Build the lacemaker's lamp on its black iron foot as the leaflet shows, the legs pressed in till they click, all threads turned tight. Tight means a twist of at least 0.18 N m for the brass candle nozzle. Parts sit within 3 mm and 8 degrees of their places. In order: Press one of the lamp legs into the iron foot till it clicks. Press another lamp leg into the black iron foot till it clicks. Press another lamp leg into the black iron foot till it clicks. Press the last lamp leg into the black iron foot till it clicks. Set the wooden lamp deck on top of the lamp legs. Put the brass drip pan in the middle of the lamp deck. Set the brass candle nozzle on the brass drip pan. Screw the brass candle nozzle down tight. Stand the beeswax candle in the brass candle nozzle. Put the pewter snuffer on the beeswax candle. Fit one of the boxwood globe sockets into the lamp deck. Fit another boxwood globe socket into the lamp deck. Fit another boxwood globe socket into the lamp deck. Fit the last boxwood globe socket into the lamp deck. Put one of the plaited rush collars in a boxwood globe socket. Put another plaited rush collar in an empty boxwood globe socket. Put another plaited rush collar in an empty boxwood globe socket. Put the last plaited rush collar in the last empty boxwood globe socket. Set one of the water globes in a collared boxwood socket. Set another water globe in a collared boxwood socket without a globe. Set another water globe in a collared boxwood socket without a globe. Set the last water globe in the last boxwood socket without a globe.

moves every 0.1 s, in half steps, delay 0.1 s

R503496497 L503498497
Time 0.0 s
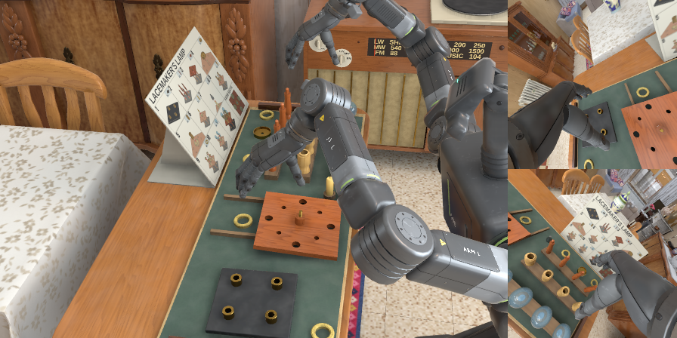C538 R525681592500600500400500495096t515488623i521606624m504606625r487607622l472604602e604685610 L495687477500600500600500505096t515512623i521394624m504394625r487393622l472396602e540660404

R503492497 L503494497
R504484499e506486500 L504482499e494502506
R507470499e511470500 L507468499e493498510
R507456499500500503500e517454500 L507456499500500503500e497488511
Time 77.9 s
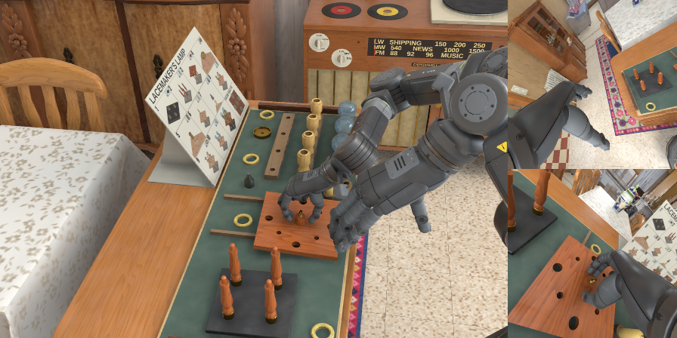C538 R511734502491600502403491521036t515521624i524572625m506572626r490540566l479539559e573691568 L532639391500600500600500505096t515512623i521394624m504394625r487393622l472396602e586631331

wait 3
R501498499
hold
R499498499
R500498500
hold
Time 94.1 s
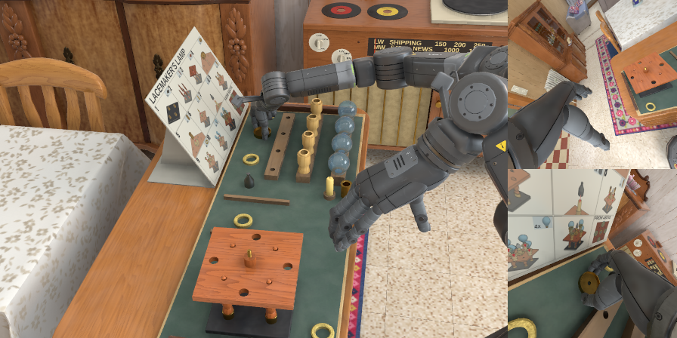C538 R488740603500600501470499595045t515516624i524576625m506577625r490540561l479540555e574679575 L532639391500600500600500505096t515512623i521394624m504394625r487393622l472396602e586631331

R503486497r500501497l500501498
R503468497
R503452480500496500500
R502448448500488500500r500501498l500501498
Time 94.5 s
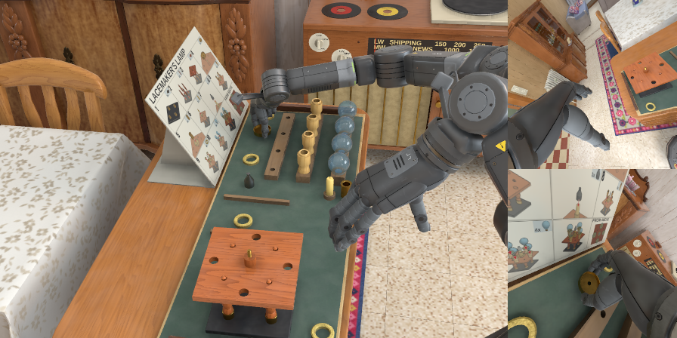C538 R488735602500600501470499595045t515516624i524576625m506577625r490541558l478541553e575677577 L532639391500600500600500505096t515512623i521394624m504394625r487393622l472396602e586631331

R499452411500480500500
R497458390500476500500e504490507
R497466384500476500500r500501499e499492501
R497468381499474499500
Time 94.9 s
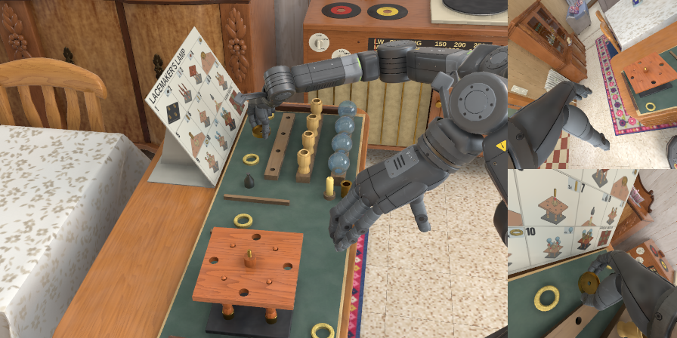C538 R488727583499600501456499590045t515516624i524576625m506577625r490542556l478542551e577675578 L532639391500600500600500505096t515512623i521394624m504394625r487393622l472396602e586631331

R496470380499474499500
R496470380499474499500
R497470384500476500500
R496468383500474500500
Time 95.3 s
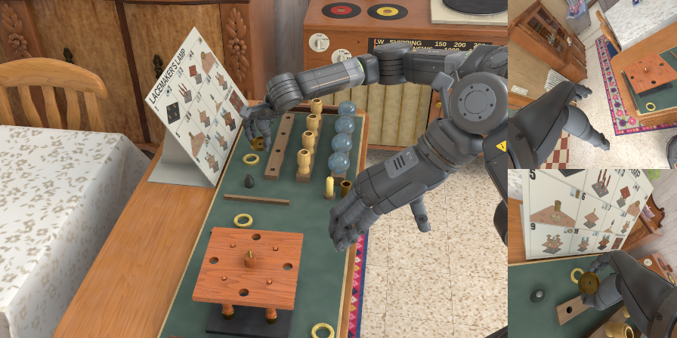C538 R487722560500600501441499581045t515516624i524576625m506577625r490542556l478542551e573677575 L532639391500600500600500505096t515512623i521394624m504394625r487393622l472396602e586631331

R496468383500474500500e465500473
R497468384499474499500
R499468383499476499500
R499470383499476499500
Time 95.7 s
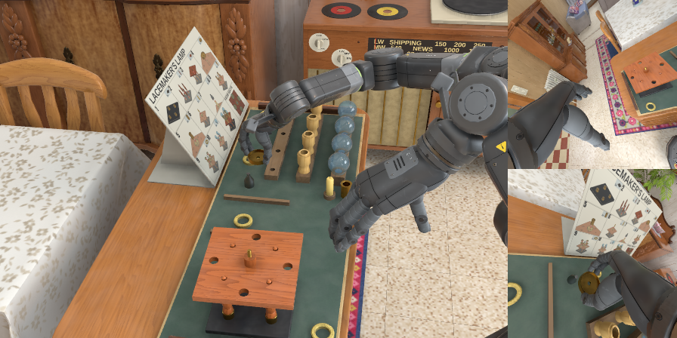C538 R486716537500600501428499570045t515516624i524576625m506577625r490542556l478542551e566677569 L532639391500600500600500505096t515512623i521394624m504394625r487393622l472396602e586631331

R497470384500474500500
R497470384500474500500e456496453
R497468384499474501500
R497468384499476499500
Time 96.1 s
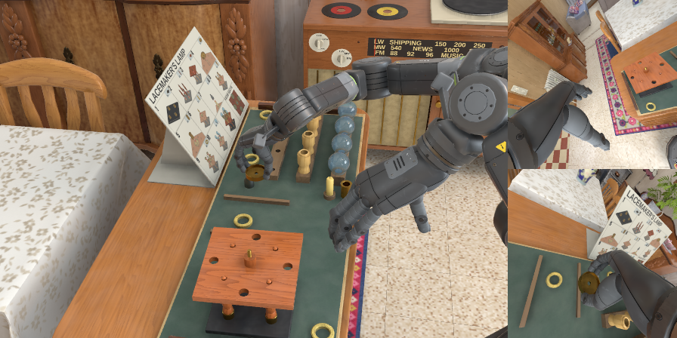C538 R485711514500600501417499556045t515516624i524576625m506577625r490542556l478542551e557677560 L532639391500600500600500505096t515512623i521394624m504394625r487393622l472396602e586631331

R497468384499476499500
R497468384500474500500
R499470385499474501500
R497468384499474501500e461484429
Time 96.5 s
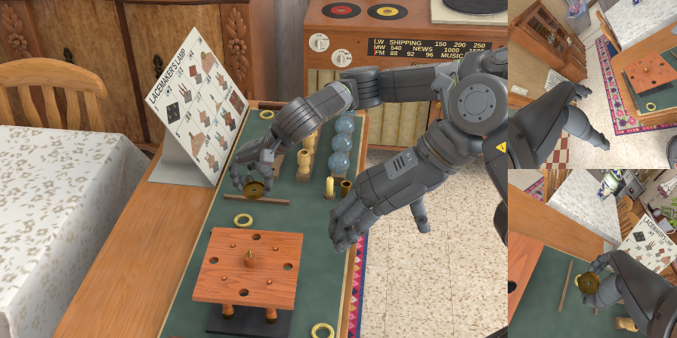C538 R484705492500600500409500542045t515516624i524576625m506577625r490542556l478542551e548676546 L532639390500600500600500505096t515512623i521394624m504394625r487393622l472396602e586631331

R499470385500476500500e462478425
R497468384500474500500
R499470385499474501500
R497470387499476501500
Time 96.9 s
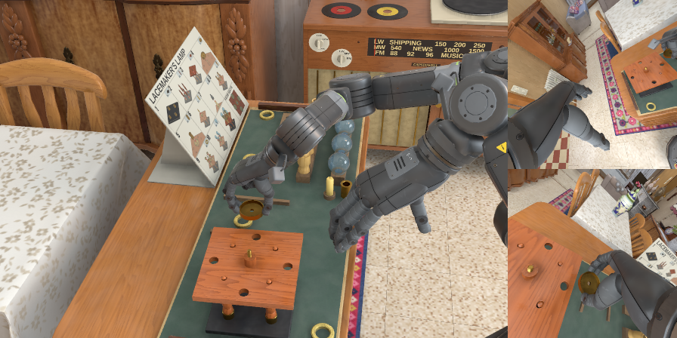C538 R483699468500600500403500525045t515516624i524576625m506577625r490542556l478542551e542672531 L532639390500600500600500505096t515512623i521394624m504394625r487393622l472396602e586631331

R499470391499476501500
R499472394500474500500
R499486417499478501500e490480439
R500506446
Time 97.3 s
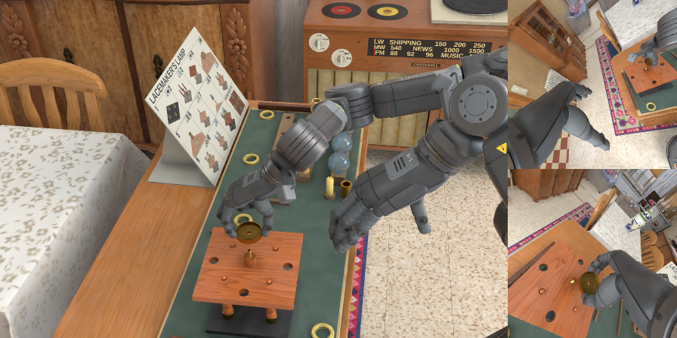C538 R483695448500600501400500509045t515516624i524576625m506577625r490542556l478542551e538669516 L532639390500600500600500505096t515512623i521394624m504394625r487393622l472396602e586631331

R501516479
R501512496
hold
hold
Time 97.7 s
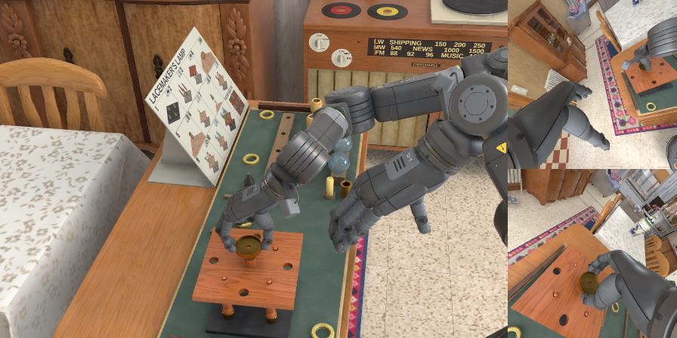C538 R482697445499600500400499508045t515516624i524576625m506577625r490542556l478542551e539669514 L532639391500600500600500505096t515512623i521394624m504394625r487393622l472396602e586631331

R503498503500500500500
hold
R503500503
R503502503
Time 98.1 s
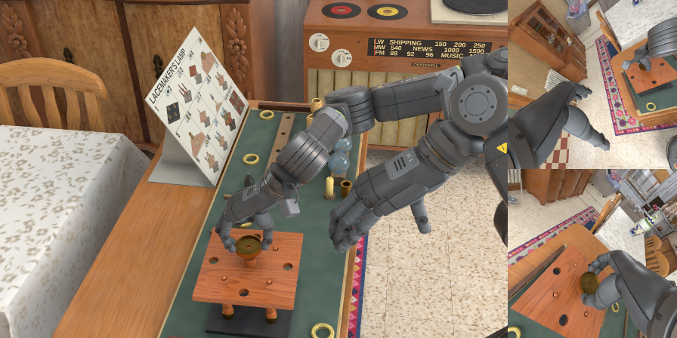C538 R483698445500600500400500508045t515516624i524576625m506577625r490542556l478542551e539669514 L532639390500600500600500505096t515512623i521394624m504394625r487393622l472396602e586631331

hold
hold
R501498501
hold
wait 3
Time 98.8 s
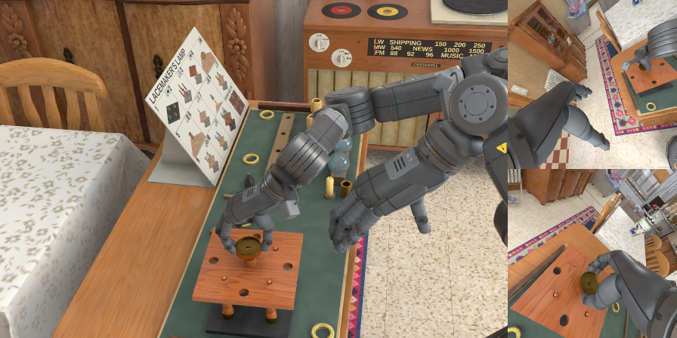C538 R483698445500600500400500508045t515516624i524576625m506577625r490542556l478542551e539670514 L532639390500600500600500505096t515512623i521394624m504394625r487393622l472396602e586631331

R503498503
R503498506
hold
R503498506
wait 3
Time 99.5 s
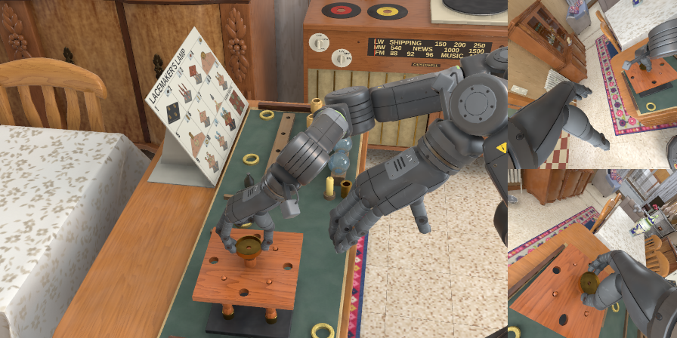C538 R483698445500600500400500508045t515516624i524576625m506577625r490542556l478542551e539670514 L532639390500600500600500505096t515512623i521394624m504394625r487393622l472396602e586631331

hold
R503500503
R503502503t500515498m500492499r499501500
R503506503
R501506501
R501508501
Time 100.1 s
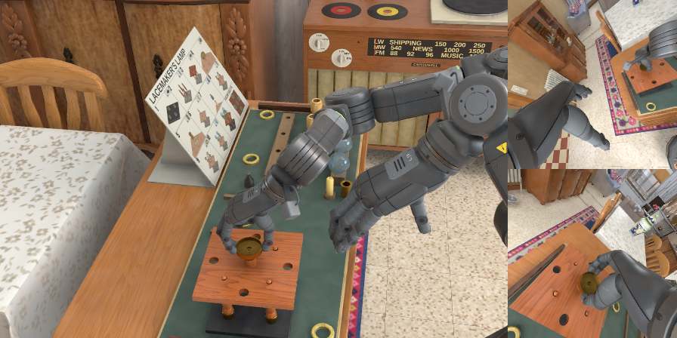C538 R483700445500600500400500508045t514516624i524576625m506577626r489543556l478542551e539671514 L532639390500600500600500505096t515512623i521394624m504394625r487393622l472396602e586631331

hold
hold
hold
R503504503
R503510503
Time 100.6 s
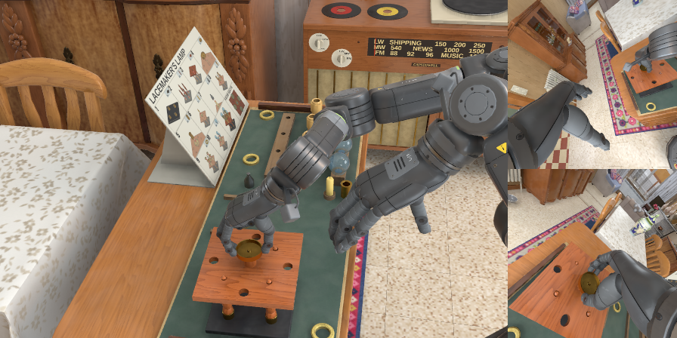C538 R483700445500600500400500508045t514516624i524576625m506577626r489543556l478542551e539671514 L532639390500600500600500505096t515512623i521394624m504394625r487393622l472396602e586631331

R503514503
R501512501
hold
hold
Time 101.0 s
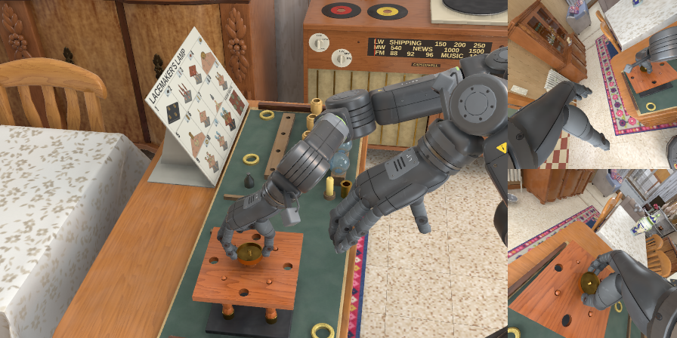C538 R483703445500600500400500508045t514516624i524576625m506577626r489543556l478542551e539673514 L532639390500600500600500505096t515512623i521394624m504394625r487393622l472396602e586631331

hold
R503500503t501508499i500496499m500496499
Rt500499500i500499500m500499500
Ri500501500m500501500
Rt500499500i500502500m500502500
Rt500499500i500503500m500503500
Rt500498500i500503500m500503500
Rt500494500i500506500m500506500r500498503l501498502
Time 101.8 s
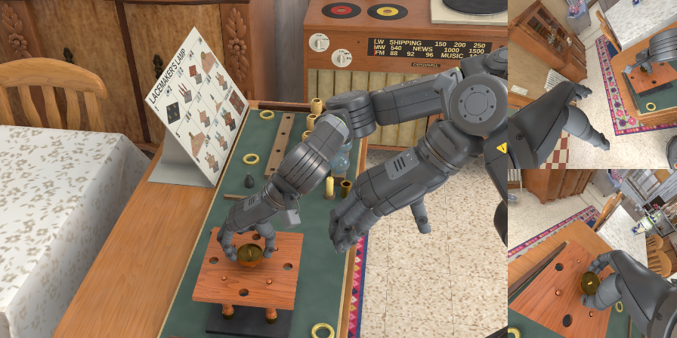C538 R483704445500600500400500508051t514513625i524579625m507580626r489543556l478542551e539673515 L532639390500600500600500505096t515512623i521394624m504394625r487393622l472396602e586631331

Rt501495500m500504500r501497504l501498503
Rt501497500r500498507l501498505
Rr500499505l500499504
Rr500500504
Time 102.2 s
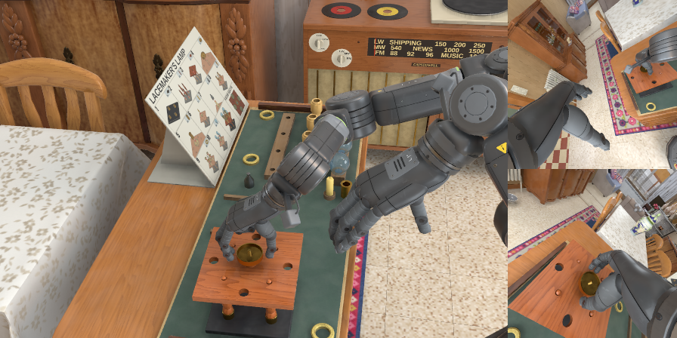C538 R483704445500600500400500508060t515509625i524584625m507584626r490540562l479539556e539673515 L532639390500600500600500505096t515512623i521394624m504394625r487393622l472396602e586631331

Rl500500502
R501486501r500500502
R501468501r500500502l501500502
R511458514501494501500
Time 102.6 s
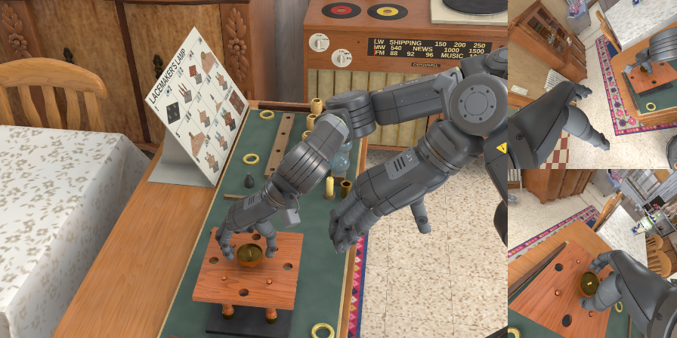C538 R483701445500600500400500508060t515509625i524584625m507584626r490540565l478539558e539672514 L532639390500600500600500505096t515512623i521394624m504394625r487393622l472396602e586631331

R528466537501484501500
R544486564503474503500l500500501
R556502582503466503500e522516610
R563512592506462503500e534514625
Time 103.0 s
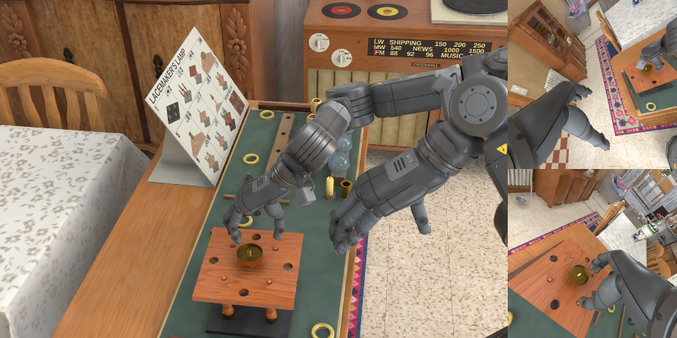C538 R490698455497600502400497493060t515509625i524584625m507584626r490540566l479539559e541673528 L532639390500600500600500505096t515512623i521394624m504394625r487393622l472396602e586631331

R566516595506458503500
R566518592507458501500
R568518591507458501500
R568516591506460503500
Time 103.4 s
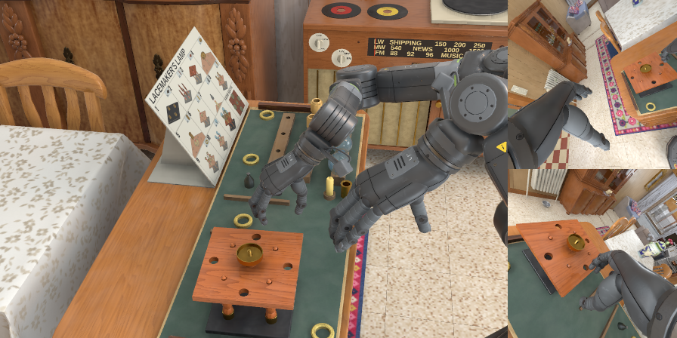C538 R502701473494600505406496465060t515509625i524584625m507584626r490540566l479539560e551675552 L532639390500600500600500505096t515512623i521394624m504394625r487393622l472396602e586631331

R566516592506460503500
R566516595506458503500
R566516595506458503500
R566516595506460503500
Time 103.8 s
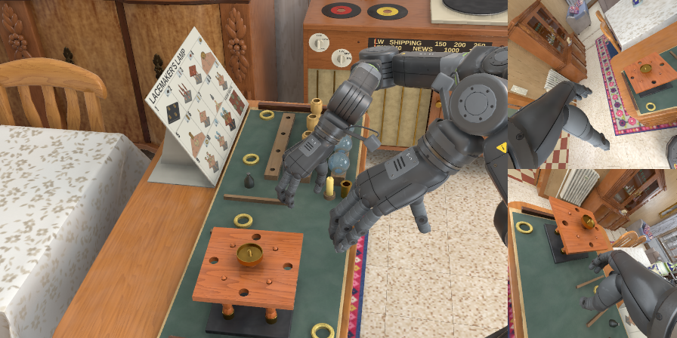C538 R515705491490599507419496441060t515509625i524584625m507584626r490540566l479539560e569673574 L532639391500600500600500505096t515512623i521394624m504394625r487393622l472396602e586631331

R566516592506460503500
R566516592506460503500
R566516592506458503500
R562516591506460503500
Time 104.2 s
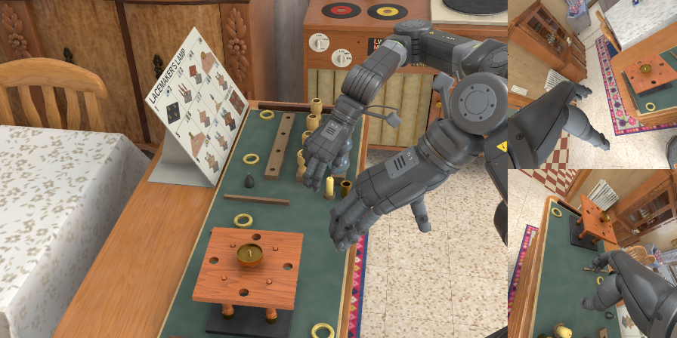C538 R527708509485599508439497421060t515509625i524584625m507584626r490540566l479539560e593663589 L532639391500600500600500505096t515512623i521394624m504394625r487393622l472396602e586631331

R559518585506460503500
R554522576507462501500
R547526567504466501500
R535542552504474501500
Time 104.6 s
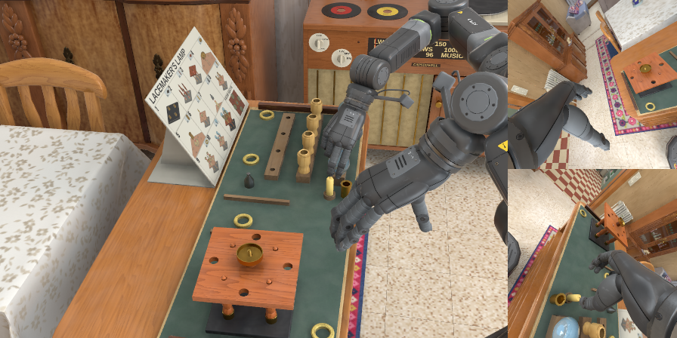C538 R538712524481598507460499408060t515509625i524584625m507584626r490540566l479539560e612651594 L533638391500600500600500505096t515512623i521394624m504394625r487393622l472396602e586631331

R525566540503486500500
R516574521
R507564510
R501540501
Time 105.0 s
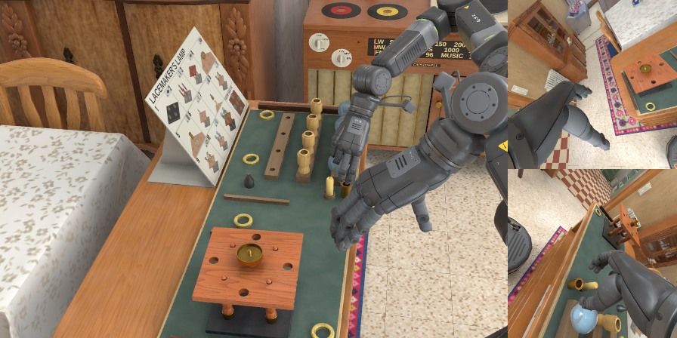C538 R542725530481598507466500406060t515509625i524584625m507584626r490540566l479539560e614650594 L532638391500600500600500505096t515512623i521394624m504394625r487393622l472396602e586631331

R499518499
hold
hold
hold
hold
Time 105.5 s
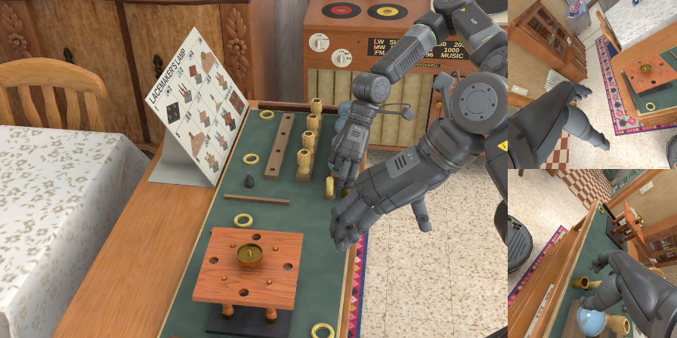C538 R542727530481598507466500406060t515509625i524584625m507584626r490540566l479539560e613651594 L532638391500600500600500505096t515512623i521394624m504394625r487393622l472396602e586631331

hold
R497500497
hold
R497500497
R499498499
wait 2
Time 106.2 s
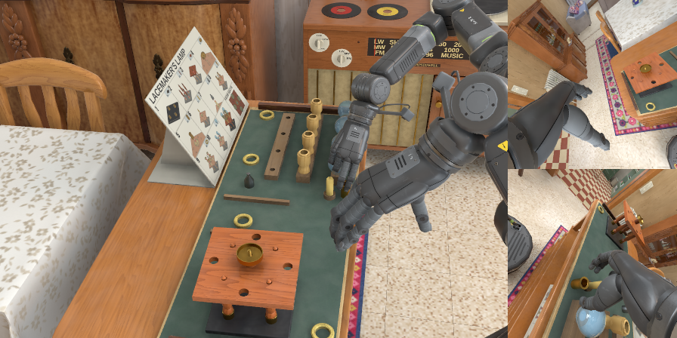C538 R541728530481598507466500406060t515509625i524584625m507584626r490540566l479539560e613651594 L532638391500600500600500505096t515512623i521394624m504394625r487393622l472396602e586631331

Rt500504500i500495500m500495500
Rt500510500i500490500m500489500
Rt500503500i500499500m500498499
Rt500508500i499497500m500497499r500500499l500500499
Rt500501500i500496500m500497500r500500501l501500500
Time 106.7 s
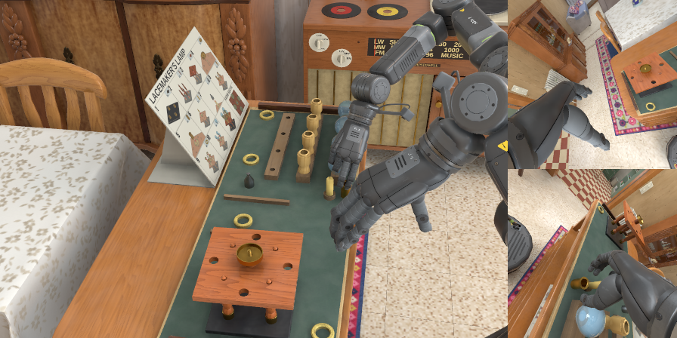C538 R541728530481598507466500406048t515515625i524579626m507578625r490540566l479539560e613651594 L532638391500600500600500505096t515512623i521394624m504394625r487393622l472396602e586631331

Rt500504500i500495500r500500501
Ri500499500m500499500r500500501
Rt500509499i499497499m500497499r500500498l500500499
R500506500t500502500i500499500m500499500r500500499l499500500
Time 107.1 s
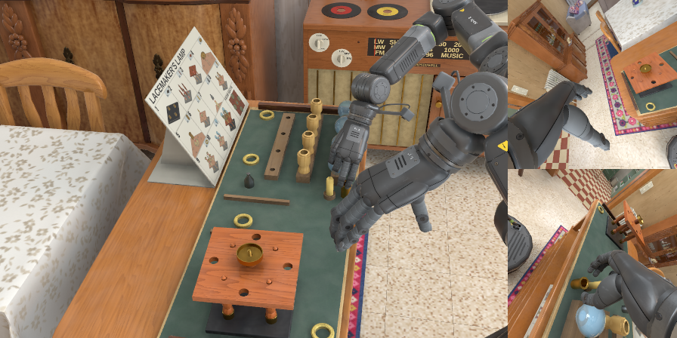C538 R541728530481598507466500406041t515519625i524575626m506575625r490540567l479539560e613651594 L532638391500600500600500505096t515512623i521394624m504394625r487393622l472396602e586631331

R501520499t500504499i500496499m500497499
R501534499t500498500i501500500m500500501r500500501l500500501
R500538497t500498500
R499532499
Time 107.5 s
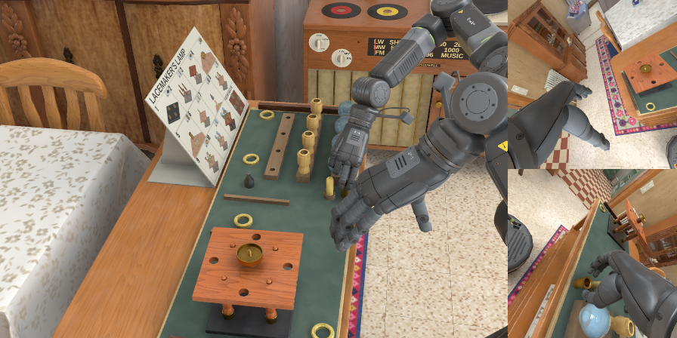C538 R541732530481598507466500406035t515522624i524572625m506573625r490540566l478539560e611654593 L532638391500600500600500505096t515512623i521394624m504394625r487393622l472396602e586631331

R499518499
hold
hold
hold
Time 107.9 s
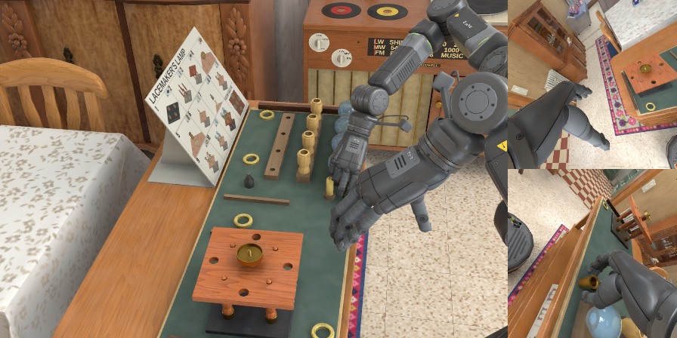C538 R541736530481598507466500406038t515520624i524573625m507573626r490540566l479539560e610655593 L532638391500600500600500505096t515512623i521394624m504394625r487393622l472396602e586631331

Rt500504500i500497500m500494499
Rt500505500i500496500
Rm500494499
Rt500504500i499496500m500495500
Rt500504500i500496500m500496500
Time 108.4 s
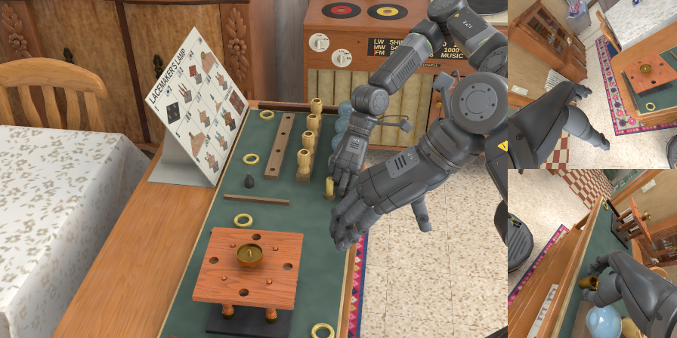C538 R541736530481598507466500406028t515525624i524569625m506567625r490540566l479539560e610655593 L532638391500600500600500505096t515512623i521394624m504394625r487393622l472396602e586631331

Rm500496500
Rt500499500i500496500m500501500
Ri500496500m500501500
Ri500496500
